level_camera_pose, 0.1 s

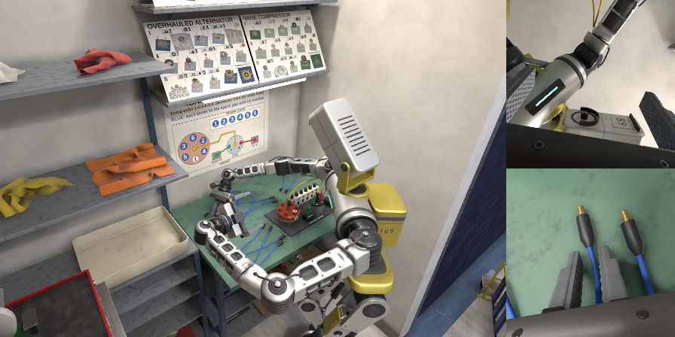R -196 1022 1250, -32 77 -55, -86 0 51, 18. L -5 699 875, 72 13 68, -39 -74 55, 110. Base. Camera 1043, 0 52 86, 100 1 0
R451755562468577445414500551018 L499675469572513568461426555110 B500500500

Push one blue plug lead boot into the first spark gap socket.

R451755563468577445414500551021
